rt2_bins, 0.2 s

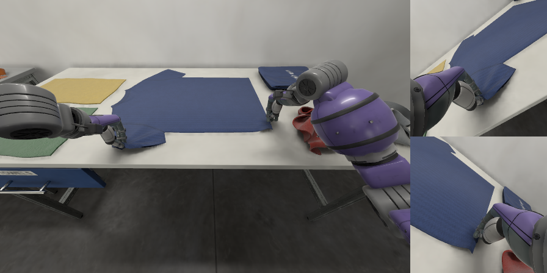R 616 -246 830, 0 -1 -100, 100 0 0, 0, tips 12 58 117, 19 45 122, 2 51 124, -12 49 122. L 487 262 835, 0 0 -100, -100 0 0, 0, tips 15 -44 122, 18 -59 125, 4 -56 124, -12 -52 122. Base. Head 0 46. Camera 206 0 1158, 70 0 -72, 0 -100 0

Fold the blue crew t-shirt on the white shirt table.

0 128 128 129 128 128 128 255 125 116 135 129 136 131 128 132 130 128 128 128 128 129 129 128 128 128 255 128 128 128 128 128 128 128 128 128 128 128 128 128 128 128 128 128
